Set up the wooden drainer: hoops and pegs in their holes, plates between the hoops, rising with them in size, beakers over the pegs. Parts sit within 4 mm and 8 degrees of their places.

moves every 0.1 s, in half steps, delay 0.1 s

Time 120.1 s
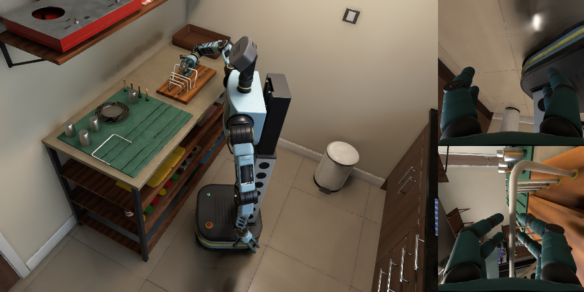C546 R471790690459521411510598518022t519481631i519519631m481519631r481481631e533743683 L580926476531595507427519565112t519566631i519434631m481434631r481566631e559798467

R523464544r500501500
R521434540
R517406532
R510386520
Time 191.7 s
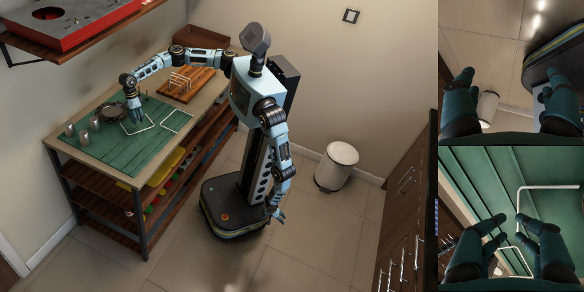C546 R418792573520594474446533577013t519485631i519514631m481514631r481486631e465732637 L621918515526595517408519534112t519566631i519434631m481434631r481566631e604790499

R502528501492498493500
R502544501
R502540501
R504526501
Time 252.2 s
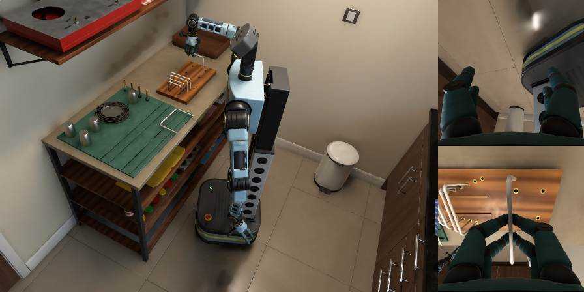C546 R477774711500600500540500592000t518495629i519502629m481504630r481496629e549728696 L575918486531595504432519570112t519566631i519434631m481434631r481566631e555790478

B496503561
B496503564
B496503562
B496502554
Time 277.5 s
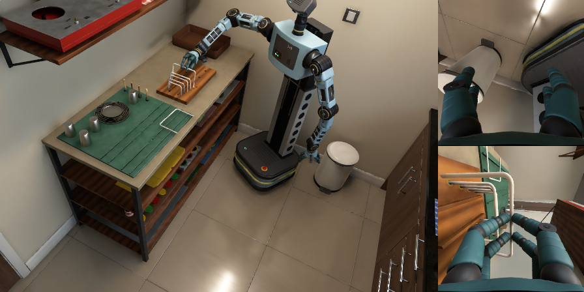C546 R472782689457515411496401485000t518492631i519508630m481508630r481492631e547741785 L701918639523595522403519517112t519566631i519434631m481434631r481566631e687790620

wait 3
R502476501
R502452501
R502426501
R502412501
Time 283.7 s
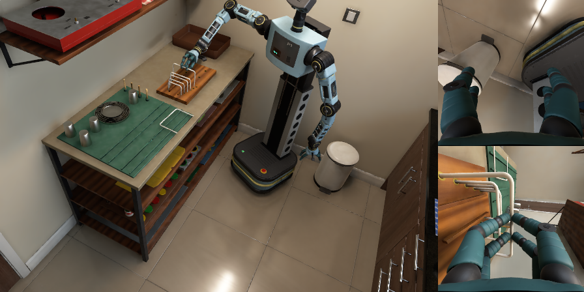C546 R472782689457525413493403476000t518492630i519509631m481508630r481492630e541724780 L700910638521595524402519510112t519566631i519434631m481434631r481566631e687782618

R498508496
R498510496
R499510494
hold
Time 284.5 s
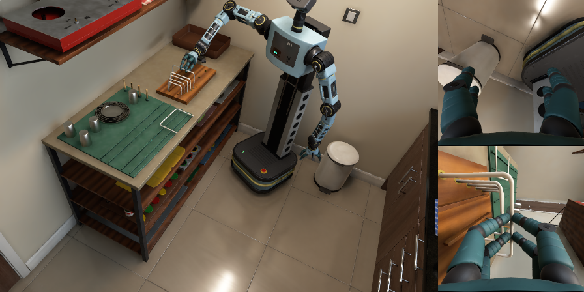C546 R471784688457525413493403476000t518492630i519509631m481508630r481492630e540726778 L700910638521595524402519510112t519566631i519434631m481434631r481566631e687782618

R502504497
R503504500
R504504501
R504504501
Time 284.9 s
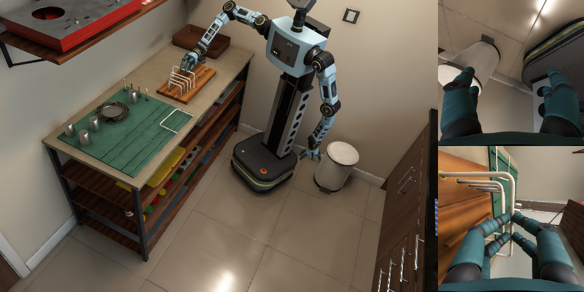C546 R471785688456525413492403476000t518492630i519509631m481508630r481492630e540726778 L700910638521595524402519510112t519566631i519434631m481434631r481566631e687782618

R503506500
R503506500
R501498498t500508496i500483492r500518490
R503498500
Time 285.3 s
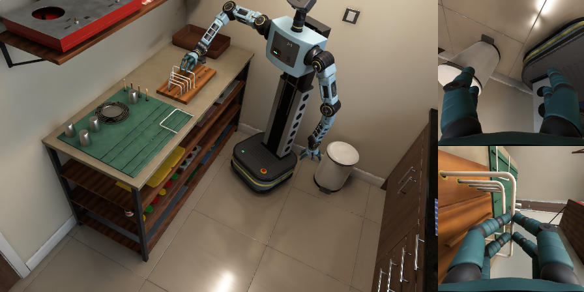C546 R471785688456524413492403476000t518493630i519510631m481509631r481492630e539726778 L700910638521595523402519510112t519566631i519434631m481434631r481566631e687782618

hold
hold
Rt500508497i500482491
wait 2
R504496498
R504490498
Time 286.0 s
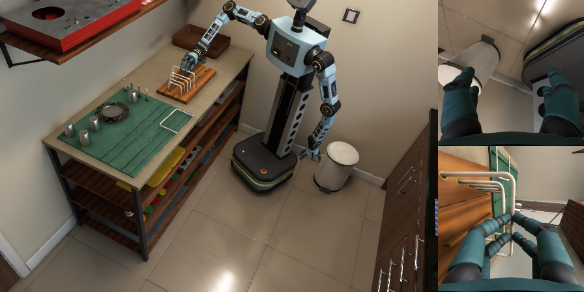C546 R471785688457525413492403476000t518493630i519509631m481509631r481493630e540726778 L700910638521595524402519510112t519566631i519434631m481434631r481566631e687782618

R505482503
R508474510502502501500
Rt500509496m500486493r500512495
R505492503
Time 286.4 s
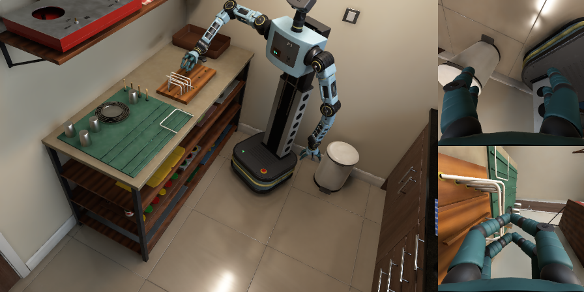C546 R472782689456525414492403475000t518494630i519505629m481506630r481496629e541724780 L700910638521595524402519510112t519566631i519434631m481434631r481566631e687782618

R501500498r500512494
Rm500485492r500513493
hold
hold
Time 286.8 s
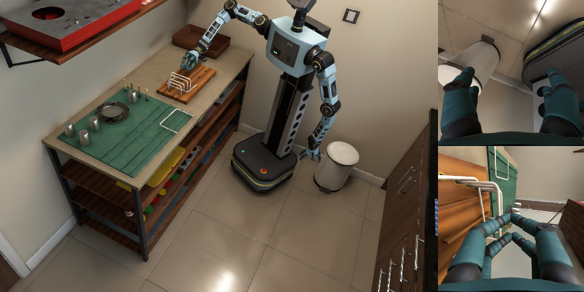C546 R472782689456525414492403475000t518494630i519506630m481507630r481495629e541724780 L700910638521595524402519510112t519566631i519434631m481434631r481566631e687782618

Rt500507497i500490496m500488495r500509496
Rt500500499i500499500m500498499r500499500
Ri500500499
Ri500499499m500498499
Rt500501500
hold
Rt500501501i500500501m500498501r500501501
Rt500502501
Ri500499501
R506488509t500492500i500508501m500508500r500492501
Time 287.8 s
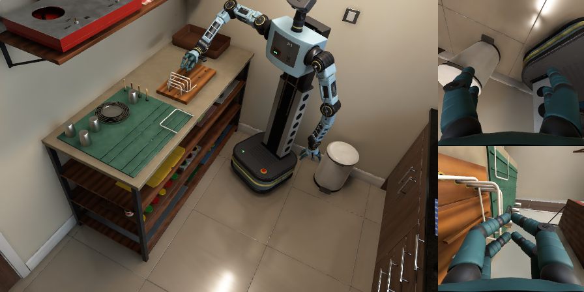C546 R472782689456525414492403475000t518493631i519508631m481507632r481493631e541724780 L700910638521595524402519510112t519566631i519434631m481434631r481566631e687782618

R511470522498500499500i500507500r500492500
R512454528493502495500
R510444521482506490500
R501442506473508483500r500499500
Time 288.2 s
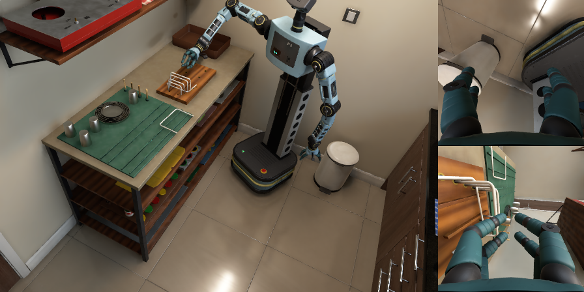C546 R473776692455523414490403479013t518485631i519514631m481514631r481485631e544720782 L700910638521595523402519510112t519566631i519434631m481434631r481566631e687782618

R491444491466510479500
R484446481463512476500
R480450479461512475500
R481450482458512476500
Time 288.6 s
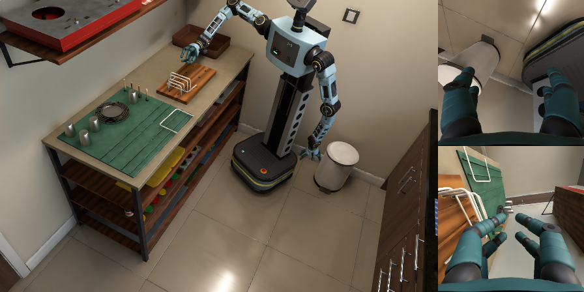C546 R471767690452512413477403500013t518485631i519514631m481515631r481485631e545720783 L700910638521595524402519510112t519566631i519434631m481434631r481566631e687782618

R479452485458512476500
R478450490458512476500
R477450491458512476500
R477452491458512476500
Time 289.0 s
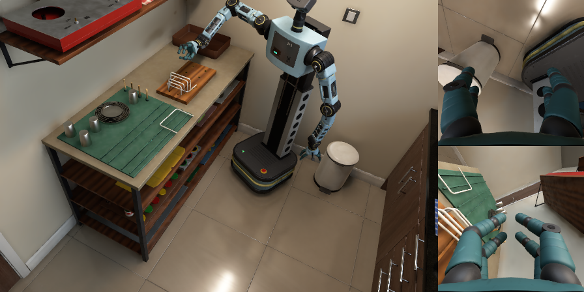C546 R466758688446496416463411528013t518485631i519515631m481515631r481485631e543721782 L700910638521595524402519510112t519566631i519434631m481434631r481566631e687782618

R476454493458512476500
R475458497458512476500
R473458501458512476500
R473460503458512476500
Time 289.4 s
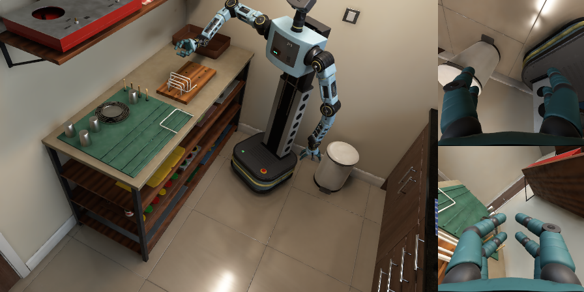C546 R462751688440486421455424547013t518485631i519515631m481515631r481485631e542723780 L700910638521595524402519510112t519566631i519434631m481434631r481566631e687782618

R472460505458512476500
R473462508458512476500
R474466509458512476500
R473468511458512476500
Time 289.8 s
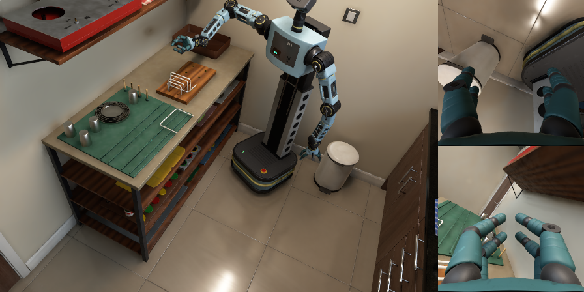C546 R457744690432476431449448569014t518485631i519515631m481515631r481485631e540724779 L700910638521595524402519510112t519566631i519434631m481434631r481566631e687782618

R472470512458512476500
R472472515460514477500
R474478516460514477500
R473482518460514477500
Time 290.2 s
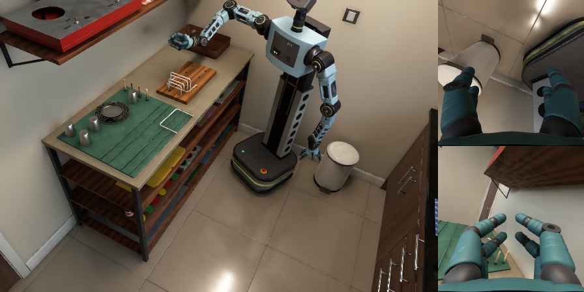C546 R452740692424471441449469580014t518485631i519515631m481515631r481485631e539725778 L700910638521595524402519510112t519566631i519434631m481434631r481566631e687782618

R473484518458512476500
R473486521458512476500
R475488522458514476500
R476492520461514475500
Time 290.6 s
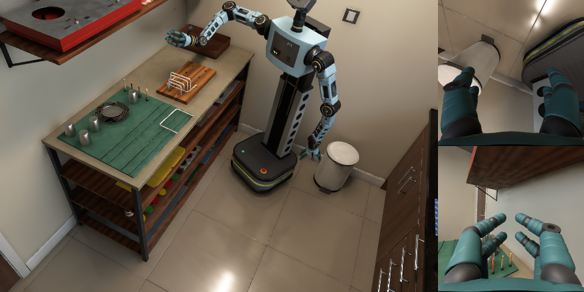C546 R447738696417470454453497588014t518485631i519515631m481515631r481485631e538726776 L700910638521595524402519510112t519566631i519434631m481434631r481566631e687782618

R478496521461514475500
R478498521461514475500
R480500522460514477500
R480504522460514477500
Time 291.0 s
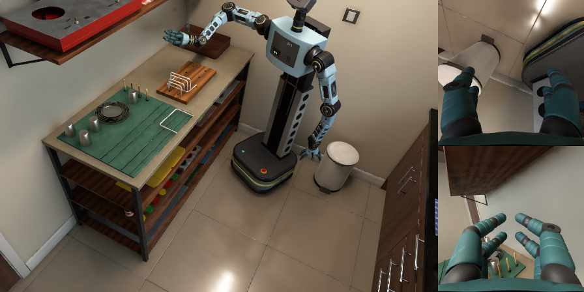C546 R443738700409473469462526589014t518485631i519515631m481515631r481485631e536727775 L700910638521595524402519510112t519566631i519434631m481434631r481566631e687782618

R481508523461516475500
R482512522461516475500
R485516521459516474500
R486520520459516474500
